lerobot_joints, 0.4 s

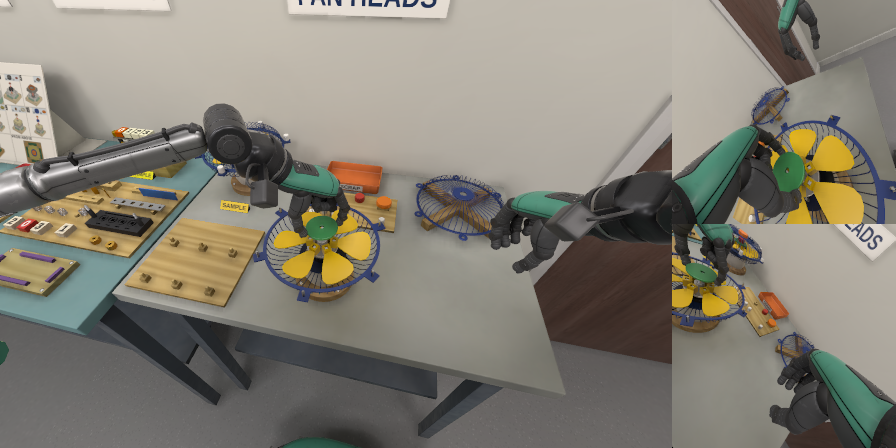R joints 68 72 -64 131 64 -65 36, 427 -174 172, 0 0 -100, 90 43 0, 30, tips 15 24 125, 21 69 126, 4 70 126, -12 70 122, -27 72 109. L joints 71 64 -70 120 81 -56 -1, 440 127 152, 2 -1 -100, -58 82 -2, 35, tips 15 -13 124, 15 -81 125, 7 -45 63, -10 -43 56, -22 -42 51. Torso joints 304. Base. Head 13 42. Camera 110 19 511, 68 17 -72, 22 -97 -1
{"right_j1.pos": 68.0, "right_j2.pos": 72.2, "right_j3.pos": -64.4, "right_j4.pos": 131.5, "right_j5.pos": 64.3, "right_j6.pos": -64.9, "right_j7.pos": 35.7, "right_grip.pos": 31, "right_thumb_x.pos": 14.7, "right_thumb_y.pos": 24.1, "right_thumb_z.pos": 124.8, "right_index_x.pos": 21.1, "right_index_y.pos": 69.0, "right_index_z.pos": 125.6, "right_middle_x.pos": 3.8, "right_middle_y.pos": 69.5, "right_middle_z.pos": 125.7, "right_ring_x.pos": -12.3, "right_ring_y.pos": 69.6, "right_ring_z.pos": 121.7, "right_little_x.pos": -27.2, "right_little_y.pos": 71.7, "right_little_z.pos": 109.3, "left_j1.pos": 71.1, "left_j2.pos": 63.9, "left_j3.pos": -70.2, "left_j4.pos": 120.2, "left_j5.pos": 81.1, "left_j6.pos": -56.3, "left_j7.pos": -0.6, "left_grip.pos": 36, "left_thumb_x.pos": 14.8, "left_thumb_y.pos": -13.1, "left_thumb_z.pos": 124.2, "left_index_x.pos": 15.2, "left_index_y.pos": -80.6, "left_index_z.pos": 125.2, "left_middle_x.pos": 6.7, "left_middle_y.pos": -45.2, "left_middle_z.pos": 62.9, "left_ring_x.pos": -9.9, "left_ring_y.pos": -43.3, "left_ring_z.pos": 55.5, "left_little_x.pos": -21.9, "left_little_y.pos": -42.0, "left_little_z.pos": 50.8, "t1.pos": 304.3, "forward.pos": 0.0, "left.pos": 0.0, "turn_left.pos": 0.0, "pan.pos": 13.0, "tilt.pos": 42.1}

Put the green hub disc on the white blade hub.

{"right_j1.pos": 68.0, "right_j2.pos": 72.2, "right_j3.pos": -64.4, "right_j4.pos": 131.5, "right_j5.pos": 64.3, "right_j6.pos": -64.9, "right_j7.pos": 35.7, "right_grip.pos": 31, "right_thumb_x.pos": 14.6, "right_thumb_y.pos": 24.1, "right_thumb_z.pos": 124.8, "right_index_x.pos": 21.1, "right_index_y.pos": 69.0, "right_index_z.pos": 125.6, "right_middle_x.pos": 3.8, "right_middle_y.pos": 70.2, "right_middle_z.pos": 124.9, "right_ring_x.pos": -12.3, "right_ring_y.pos": 69.9, "right_ring_z.pos": 121.2, "right_little_x.pos": -27.1, "right_little_y.pos": 71.8, "right_little_z.pos": 109.3, "left_j1.pos": 70.5, "left_j2.pos": 64.2, "left_j3.pos": -70.3, "left_j4.pos": 120.6, "left_j5.pos": 81.6, "left_j6.pos": -56.1, "left_j7.pos": -1.4, "left_grip.pos": 21, "left_thumb_x.pos": 15.0, "left_thumb_y.pos": -22.5, "left_thumb_z.pos": 123.2, "left_index_x.pos": 15.9, "left_index_y.pos": -71.9, "left_index_z.pos": 124.5, "left_middle_x.pos": 6.7, "left_middle_y.pos": -44.4, "left_middle_z.pos": 62.7, "left_ring_x.pos": -10.0, "left_ring_y.pos": -42.7, "left_ring_z.pos": 55.7, "left_little_x.pos": -21.5, "left_little_y.pos": -42.0, "left_little_z.pos": 50.8, "t1.pos": 304.4, "forward.pos": 0.0, "left.pos": 0.0, "turn_left.pos": 0.0, "pan.pos": 12.9, "tilt.pos": 42.1}
